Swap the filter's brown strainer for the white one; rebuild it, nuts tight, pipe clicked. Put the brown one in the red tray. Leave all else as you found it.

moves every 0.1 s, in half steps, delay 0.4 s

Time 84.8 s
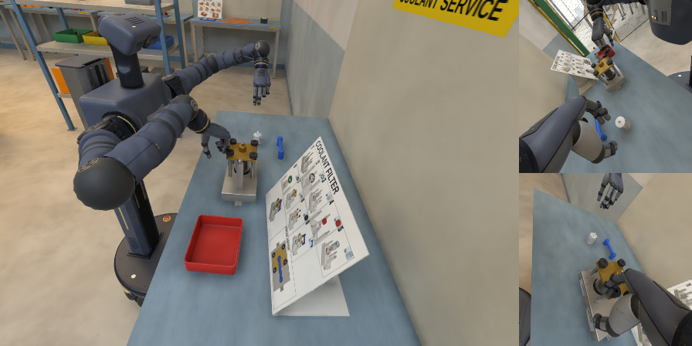C538 R470622431500600500573500569038t516520624i524573625m509573625r490540566l478539560e436578335 L504613529500600500497500600038t515480624i524427625m506426625r490460566l479461560e445593591

R528500542i501506501
R507502549i501506501m501503500
R487500550
R467498538
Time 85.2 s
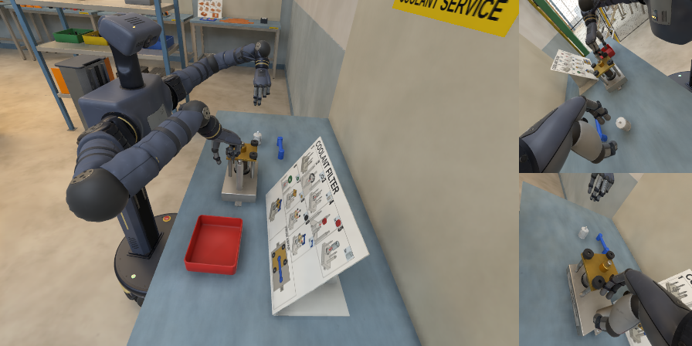C538 R480622425500600500573500568034t516520624i523568624m506570625r490540566l478539560e433581333 L505613529500600500497500600038t515480624i524427625m506426625r490460566l479461560e445593591

R458498523i500498500
R452500503
R455500486m500498500
R470500465m499497500
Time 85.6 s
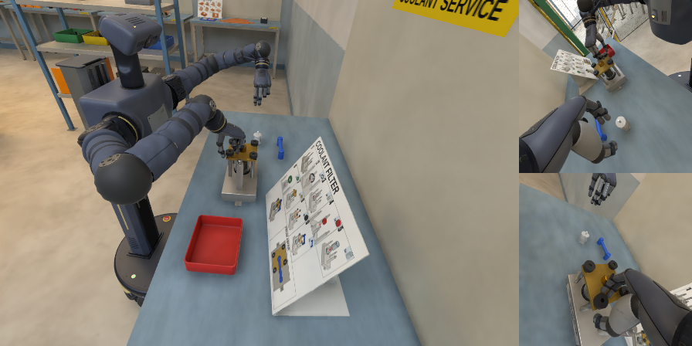C538 R481622435499600500573501568039t516520624i524576626m506573625r490540566l478539560e442577340 L505613529500600500497500600038t515480624i524427625m506426625r490460566l479461560e445593591

R490500451500500500500m499497500e449514463
R517502446m499497500
R540502452m499500500
R549502473
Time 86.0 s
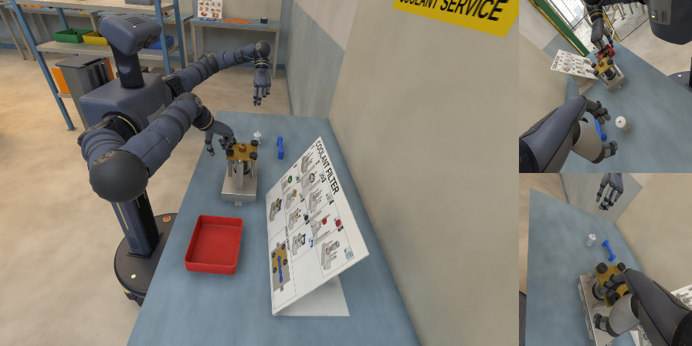C538 R471622435500600500573500568039t516520624i524574626m507575625r490540566l478539560e441576339 L505613529500600500497500600038t515480624i524427625m506426625r490460566l479461560e445593591

R549500496m500501500
R541502521
R527502541i501506500m500501500
R507502552
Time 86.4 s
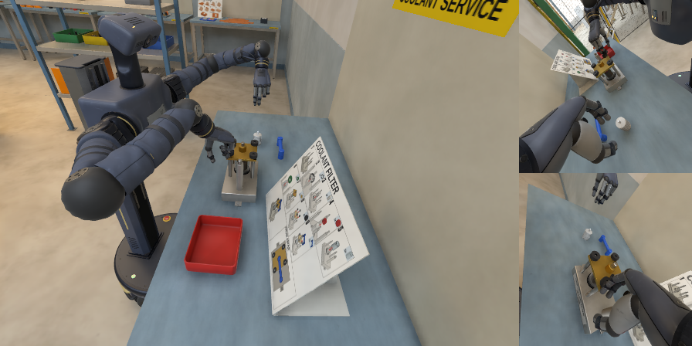C538 R475622425500600500573500568036t516520624i524571625m506572625r490540566l478539560e432580332 L505613529500600500497500600038t515480624i524427625m506426625r490460566l479461560e445593591

R492502554500504500500i501503500
R490500533500530500500e527466533
R496500510500558500500t499503500i500497500m500496500e521456535
R500500500499582499500t499504500i500495500m500495500e527444549
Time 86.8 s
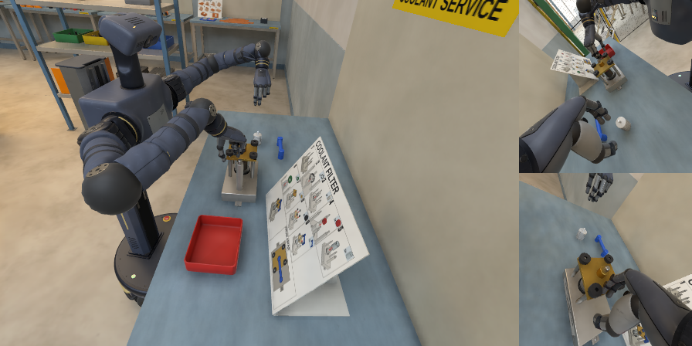C538 R483623432499600500573500568039t516520624i524575625m506573625r490540566l478539560e440579338 L505613529500600500497500600038t515480624i524427625m506426625r490460566l479461560e445593591

R501500501500592500500m500495500
R500500503500566500500t500503500i500496500m500495500
R501498501499528499500t500503500i500495500m500495500
R500500497t500503500m500495500
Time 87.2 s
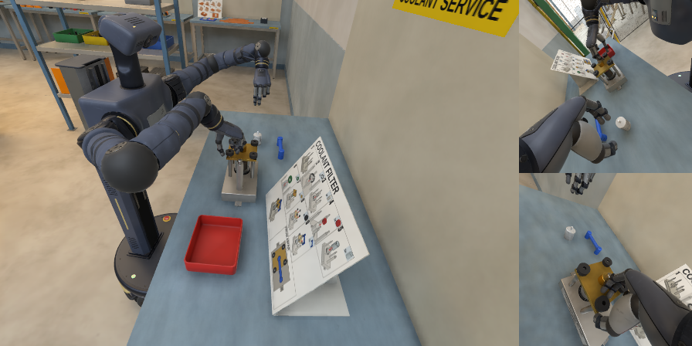C538 R482623435499600500594501535034t515522624i524573625m506570625r490540566l478539560e446570346 L505613529500600500497500600038t515480624i524427625m506426625r490460566l479461560e445593591

R499500496500498500500t500499500i500495500m500501500
R499500499500464500500i500495500
R499500501500424500500i500495500e467546439
R499500499500408500500t501505499i499499499m500496499l500501499
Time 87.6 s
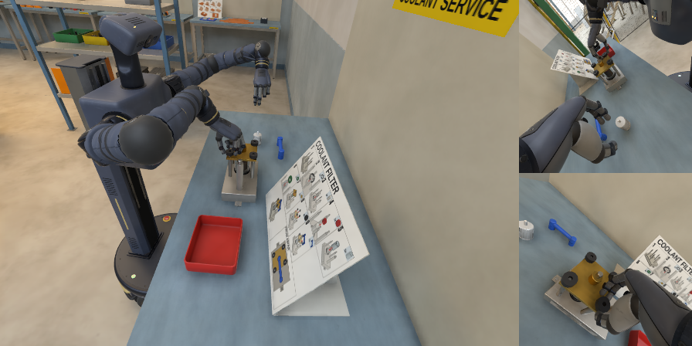C538 R482623436500600500600500506027t515525624i524568625m506565626r490540566l478539560e450565353 L505613529500600500497500600038t515480624i524427625m506426625r490460566l479461560e445593591

R500500497500408500500t501512498i499497499m500493498r500500497l501501498
R500500497501408501500t501518496i498493498m500490497l501500497
R500498500503410500500t501515496i499491497r500500497l501500497
R501498501503410500500t500515496i499490497m500490497r500500497e521574496
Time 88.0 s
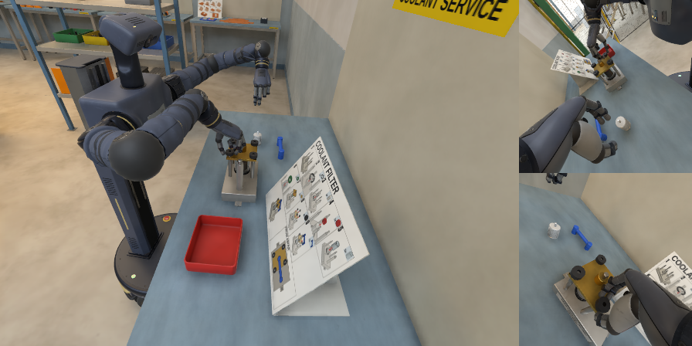C538 R482623436500600499591501541026t515524624i524564626m506567625r490540566l478539560e447569347 L505613529500600500497500600038t515480624i524427625m506426625r490460566l479461560e445593591

R501500499500404500500i499491497r500500497l501500498e547600516
R501502499501396501500i498492498r500500497l500500498
R501502499501392501500r500500497l500500498
R500500500500390500500
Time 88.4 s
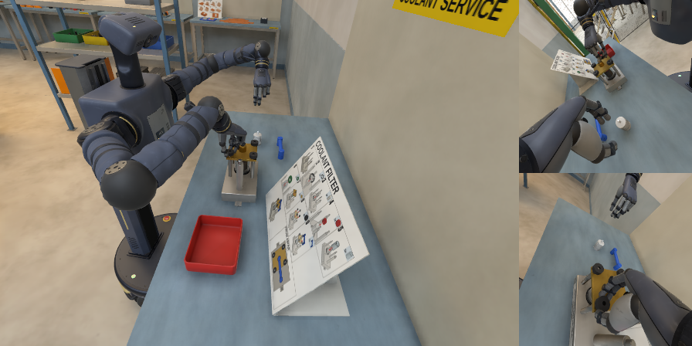C538 R482622436500600499546501589022t516527624i524564625m506564625r491540563l479539556e444581340 L505613529500600500497500600038t515480624i524427625m506426625r490460566l479461560e445593591

R500494500500418500500t501515496r499501498l500501498
R500484500500462500500
R500480500
R499480499t500510497i499495498m499493497r500501499l500501499
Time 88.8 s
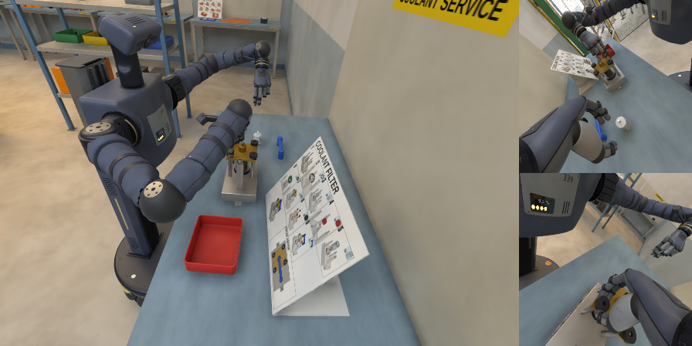C538 R482623436500600500470500595022t515527624i524564625m506564626r491540559l479539554e455597346 L505613529500600500497500600038t515480624i524427625m506426625r490460566l479461560e445593591

R500486500
Rr500501499l500501499
Rm500494498r500501499
hold
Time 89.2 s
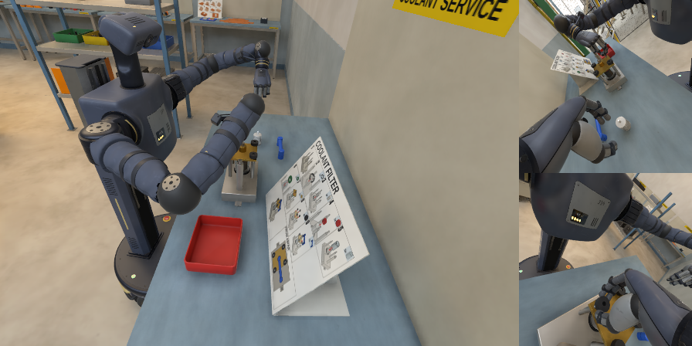C538 R482619436500600500445500584022t515527624i524564625m506564626r490541558l479540552e461598354 L505613529500600500497500600038t515480624i524427625m506426625r490460566l479461560e445593591

R499500499
R500486494500504500500 L500500483500504500500
R501466484500512500500t500512497r500501499 L500500458500512500500
R507454462500520500500 L499500428500520500500
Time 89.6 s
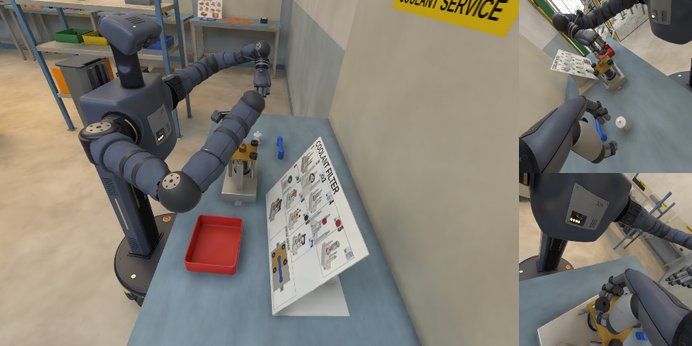C538 R482618436500600500446500584023t515526624i523564625m506564625r490542556l478542551e462597354 L505613529500600500497500600038t515480624i524427625m506426625r490460566l479461560e445593591

R511456435500524500500 L499500405500526500500
R516466414500528500500e446488443 L497500393500528500500
R518482400500530500500e436492439 L499500388500530500500
R518500394500532500500 L497500390500530500500
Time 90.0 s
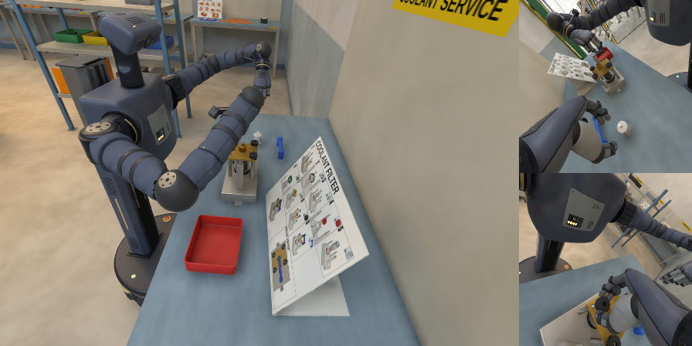C538 R482613434500600500451500587023t515526624i523564625m506564625r490543556l478542551e461596353 L505613523500600500503500600038t515480624i524427625m506426625r490460566l479461560e447592589

R520518393500534500500 L499500391499528499500e569480434
R520528395500534500500 L499500391499530499500e568476424
R520534395500532500500 L499500391500530500500e566482417
R520536395499532501500 L499502391500528500500e564488408
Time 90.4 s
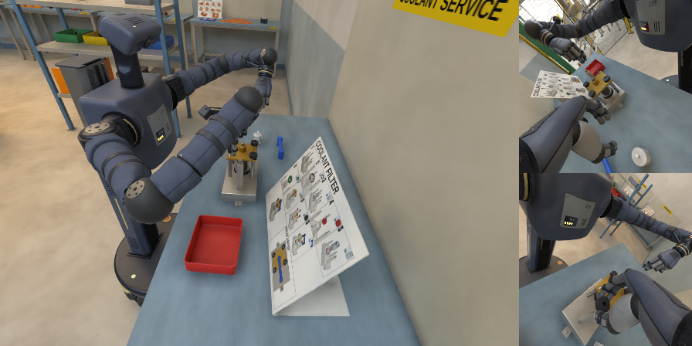C538 R486607414500600500471500596023t515526624i523564625m506564625r490543556l478542551e450593342 L504613500500600501525499597038t515480624i524427625m506426625r490460566l479461560e462589580

R520536395497534500500 L499504394497528500500e555494408
R518536397499534499500 L497510409497526500500e544498417
R518536397500532500500 L497516429500522500500
R517536398500532500500m500493497 L499528456500514500500
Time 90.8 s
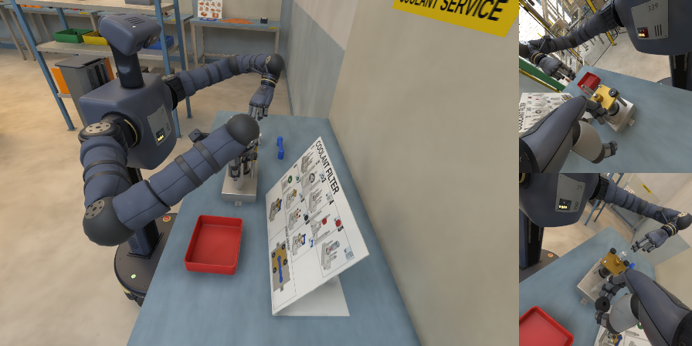C538 R490614391500600501496499600023t515526624i523564625m506564625r490543556l478542551e435597331 L504613476500600501546499589038t515480624i524427625m506426625r490460566l479461560e477585563

R520536398499534499500 L500540480499508499500
R520536398497534500500i500496499 L500540497
R518534400499532501500t500514497i500495499m500492497 L500532503t500499500i500501500
R518534397499532499500t500516496i499494498m500491496 L500518503t500495500i500505500m500504500
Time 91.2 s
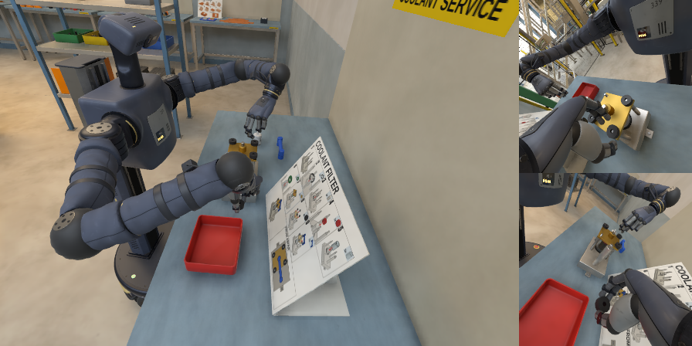C538 R494622368499600501521499598023t515526624i523564625m506564625r490543556l478542551e423600326 L503616457500600501562500579038t515480624i524427625m506426625r490460566l479461560e487584545

R518536397499534499500t500518495i499493498m500490496
R518538397499534499500e492500497 L500500500t500496500i500505500m500504500
R518536397499532499500 L500500500500498500500t500496500i500505500m500504500
R518534402499532499500 L500500500500470500500i500505500m500504500e487488527
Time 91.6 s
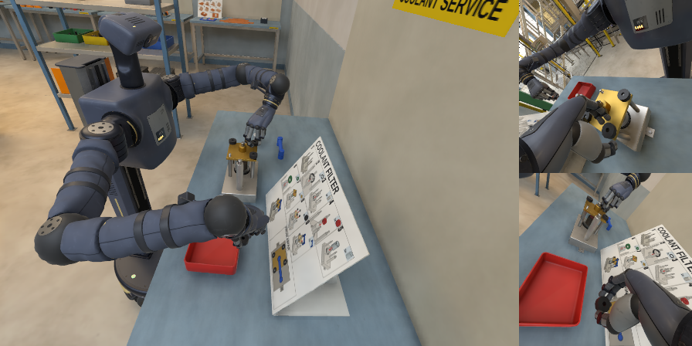C538 R498630346499600501545500589022t515527624i524564625m506564625r490543556l478542551e416602324 L503624456500600500563500577037t515479624i524427625m506427625r490460566l479461560e489588543

R517536415499528501500 L501500501500426500500t500496500i500501500m500504500
R513534434499524501500 L500500503500402500500t500501500i500499499m500504500e462464566
R511536455499520499500 L499498501500402500500t501496499i499504499m500501500l500500499e458446557
R507542467499518499500t501517496 L499498501499408499500t502490497i499509498m500504498r500499498l500500498e460438537
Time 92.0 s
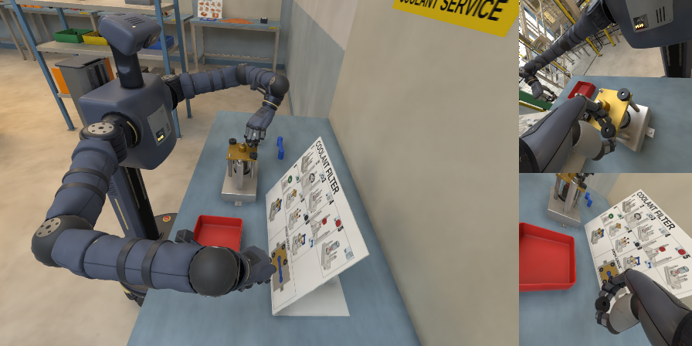C538 R502638323500600501566499575022t514527624i524563625m506564625r490543556l478542551e415603323 L503624456500600500561500580026t515474624i524433626m506432625r490460566l479461560e489589543

R504544479499514499500t501515496i499495499m500491496 L500500500499412499500t502483495i499511497m500508496r500500497l501500497
R503542489499512499500t501512497i499496499m500493497 L500498500499416499500t503482494i499511497m500509496r500500497e472434500
R501536496500510500500 L500498500497436500500t503482495r500500497l501500497
R500530497500506500500 L500498500497470500500t503485496i498509498m499506498r500500497
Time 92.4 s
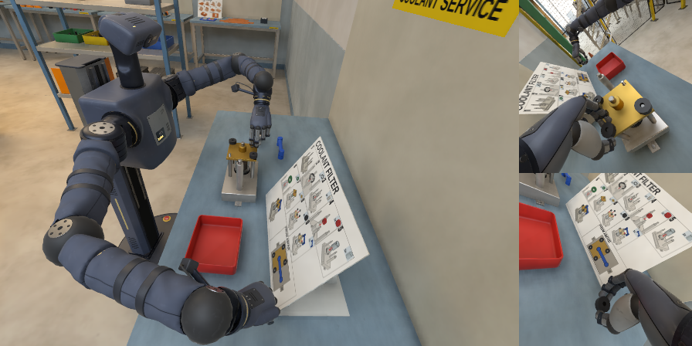C538 R505646309500600501578500563022t514527624i524563625m506564625r490543556l478542551e418605324 L503624456500600501496499600025t514473624i524433625m506433626r490460566l479461559e482581554

R501520499t500506499i500498500m500496499 L500498500500492500500t503483496m499507498r500500497l500500498
Rt499500500i500499500m500499500 Lt503485496m500506498r500500497l500500498
Rt500499500i500501500m500501500 Lt503488497i498508498m500504499l500500498
Rt500498500i500503500m500503500 Lr500499497l500499498
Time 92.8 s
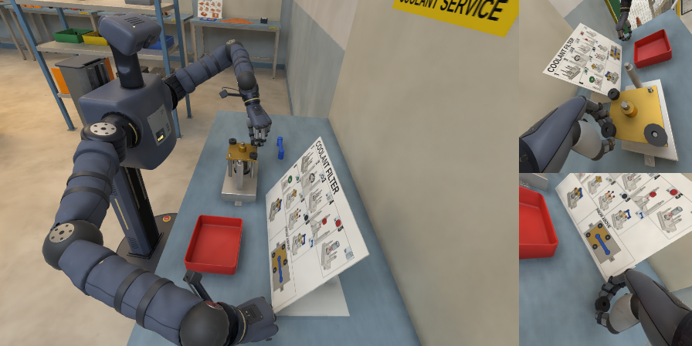C538 R505655307500600501583500556022t515527624i524564625m506564625r490543556l478542551e417607324 L503624456500600499447501585022t514472624i525435625m507435625r490460562l479461556e476569556

Rt500497500i500504500m500504500
Rt500494500i500507500m500508500r500499502l500499501 Ll500499499
Rt500496500r500498506l500500503 Lr499499499l500499499
Ri499504500r500499504l500499503
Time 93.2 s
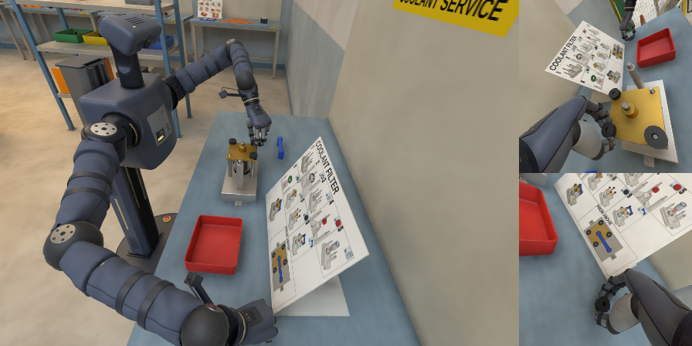C538 R505657307500600500583500556025t514525624i524565625m506565626r490543556l478542551e417608324 L503624456500600500446500584023t514472624i524435626m506435625r491460559l479461553e476568556

Rt501500500m500501500r500497504l501498506
R499492501r500499505 L500500500500518500500t501494499i499504499m500502499
R499476501l500500503 L500500500500550500500t500499500i500500501m500501500r501500500e520556508
R500464500r500501503l500500502 L500500500501574501500t500501500i500498500m500498500e535596504
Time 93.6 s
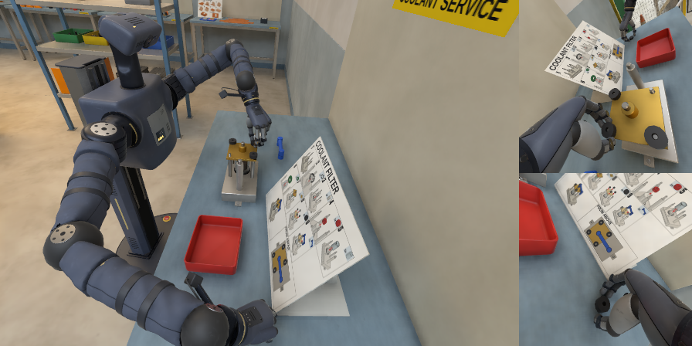C538 R505657307500600500583500556038t514520624i524572625m506573626r490541559l478541553e417608324 L503624456500600500446500584023t514472624i524435626m506435625r490459557l478459552e476568556

R499458510 L500500500500588500500t500502500i500497500m500497500e542612486
R493456518r500500501 L500502500500596500500t500504500i500497499m500496500e541594465
R483452534 L514500503500584500500t500506500i500494500m500494500r499501502l500501502
R473450555 L535496504500560500500t500504500i500495500
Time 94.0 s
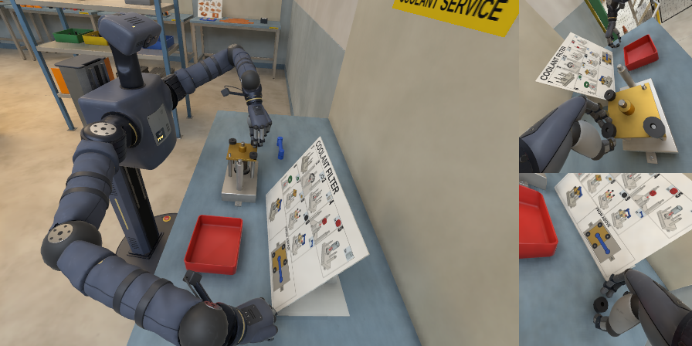C538 R505653306500600500583500556038t515520624i523573625m506573626r490540565l478540558e416607324 L503624456500600500468500595025t514474624i524433626m506435625r490459557l478459552e478573557

R466448574500498500500 L545496511500544500500r500501505l500501505
R465448581 L545498520500538500500i499501499l500501503
R465450583 L531502531500532500500t501501500i499504499r500500503
R463450585 L513502541501524499500i499508499r500500502l501500502
